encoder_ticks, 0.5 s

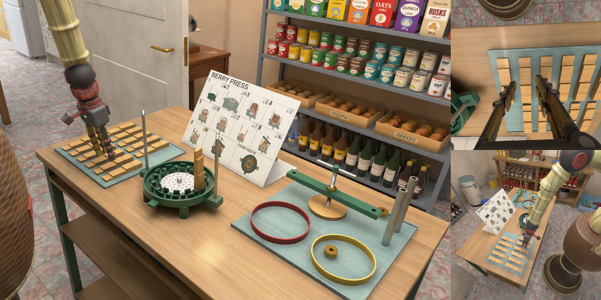R joints -44 24 52 90 -46 5 66, 406 339 72, 16 7 -98, -40 92 0, 44. Torso joints 393. Base. Camera 314 -773 678, 37 79 -48, 91 -40 4
1549,2324,2642,3076,1527,2101,2799,44,393,0,0,2048

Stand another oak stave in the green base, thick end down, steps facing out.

1553,2355,2696,2994,1513,2099,2810,44,393,0,0,2048
